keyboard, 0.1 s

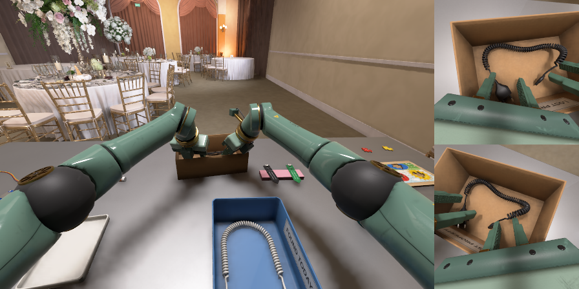R 36 346 564, -40 82 41, 70 -1 72, 26. L -75 352 544, 9 88 47, 98 0 -20, 46. Base. Camera 392, 0 48 88, 100 0 0

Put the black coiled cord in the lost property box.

R> r4 L> a1 r5 s1
